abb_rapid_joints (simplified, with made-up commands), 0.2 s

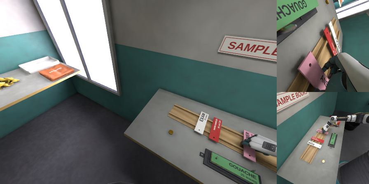R joints 0 64 76 103 -50 -101, 436 -572 29, 45 -24 -86, 48 88 1, 29, tips 15 16 124, 16 75 125, 6 44 72, -10 40 63, -21 39 57. Torso joints 409. Base. Camera 79 5 662, 76 11 -64, 14 -99 -1
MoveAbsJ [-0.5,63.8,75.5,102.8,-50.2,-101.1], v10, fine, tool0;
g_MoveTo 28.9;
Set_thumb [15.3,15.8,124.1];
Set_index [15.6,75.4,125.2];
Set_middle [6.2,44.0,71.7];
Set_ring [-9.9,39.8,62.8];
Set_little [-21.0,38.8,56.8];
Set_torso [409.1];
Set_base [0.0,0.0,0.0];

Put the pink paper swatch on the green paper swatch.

g_MoveTo 14.3;
Set_thumb [16.3,34.8,121.1];
Set_index [17.4,57.6,121.4];
Set_middle [6.2,44.0,69.0];
Set_ring [-9.9,39.8,60.1];
Set_little [-20.3,39.8,54.1];
Set_base [0.0,-0.1,0.0];
